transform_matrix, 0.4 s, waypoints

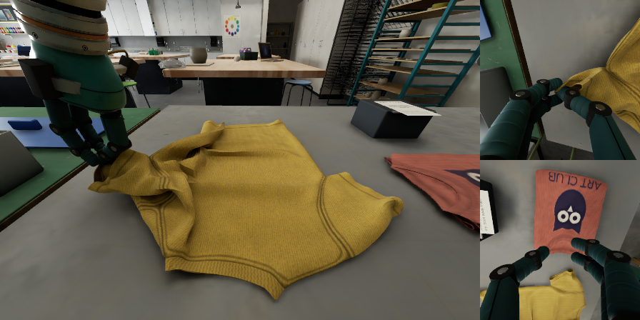R 418 -380 149, -9 -2 -100, -98 -16 9, 30, tips 0 -24 146, 12 24 147, -12 23 146. L 399 214 64, 8 34 -94, -22 -91 -35, 0, tips 0 4 145, 12 -5 148, -12 -1 145. Base. Head 0 35. Camera 193 0 198, 82 0 -57, 0 -100 0
right matrix: 0.162 -0.983 -0.088 0.418 -0.987 -0.161 -0.016 -0.380 0.001 0.089 -0.996 0.149; gripper: 0.030; thumb: 0.000 -0.024 0.146; index: 0.012 0.024 0.147; middle: -0.012 0.023 0.146
left matrix: 0.973 -0.218 0.081 0.399 -0.233 -0.913 0.336 0.214 0.001 -0.345 -0.938 0.064; gripper: 0.000; thumb: 0.000 0.004 0.145; index: 0.012 -0.005 0.148; middle: -0.012 -0.001 0.145
base: 0.000 0.000 0.000
head: 0.001 0.611

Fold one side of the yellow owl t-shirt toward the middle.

right matrix: 0.162 -0.983 -0.088 0.418 -0.987 -0.161 -0.016 -0.380 0.001 0.089 -0.996 0.148; index: 0.012 0.025 0.146
left matrix: 0.964 -0.246 0.102 0.398 -0.267 -0.892 0.365 0.219 0.001 -0.379 -0.925 0.059; thumb: 0.000 -0.024 0.127; index: 0.012 0.020 0.134; middle: -0.012 0.016 0.135
head: 0.010 0.616
